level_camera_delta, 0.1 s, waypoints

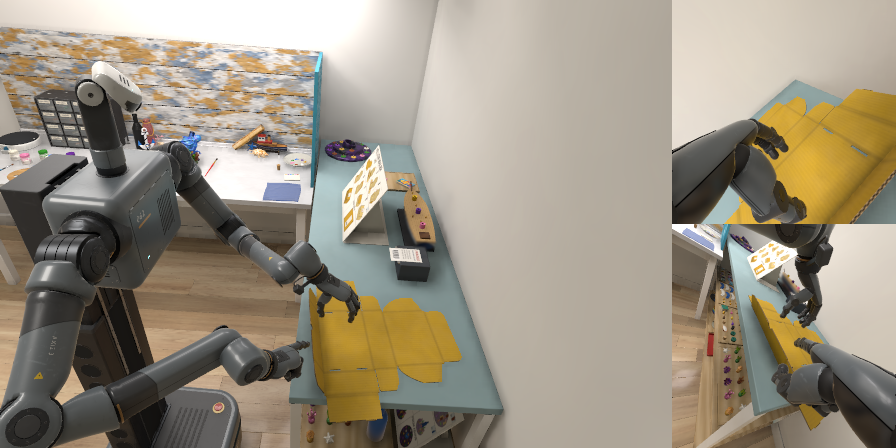R -70 887 609, 5 100 5, 68 -8 72, 4, tips 39 71 102, 33 143 96, 6 41 65, -13 38 60. L 62 872 813, 2 100 -1, -100 3 8, 68, tips 17 -4 123, 27 -88 125, 6 -89 125, -16 -89 121. Base. Camera 1838, 4 56 83, 100 -7 0

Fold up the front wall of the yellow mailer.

R500501500500499501501t500500501i500499501m500500500r500499500 L439505496499500489499t500501500i500501500m500500500r500501500
